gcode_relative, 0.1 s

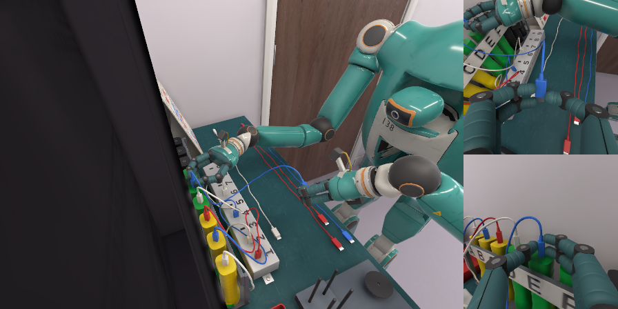R 706 -170 196, 92 40 1, 40 -92 2, 7, tips 0 -12 144, 12 11 146, -12 13 146. L 472 -13 171, 27 -68 -68, -96 -17 -22, 9, tips 0 14 130, 12 -14 130, -12 -12 131. Base. Camera 808 253 633, -34 -68 -65, -88 47 -4

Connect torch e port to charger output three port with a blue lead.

T1 G91 G1 X-1.1 Y-0.1 Z0.6 A0.0 B0.0 C0.0 S18.4
T1 M100 (thumb) 0.0 -1.2 0.3
T1 M100 (index) 0.0 1.2 0.1
T1 M100 (middle) 0.0 1.0 0.2
T2 G91 G1 X-0.1 Y-0.9 Z-0.3 A0.0 B0.0 C0.0 S0.0
